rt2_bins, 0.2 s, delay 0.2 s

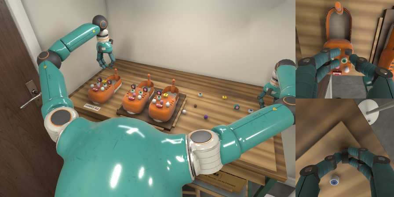R 556 -572 36, 0 0 -100, -73 -69 0, 10, tips 0 -13 146, 12 14 147, -12 13 147. L 566 283 187, 0 1 -100, -19 -98 -1, 16, tips 0 17 146, 12 -16 147, -12 -16 146. Base. Camera -271 -163 678, 76 20 -62, 23 -97 -3

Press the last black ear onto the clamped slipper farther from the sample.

0 127 132 135 128 128 142 255 128 132 125 128 123 125 128 124 125 128 128 128 128 128 128 223 128 128 128 128 128 128 128 128 128 128 128 128
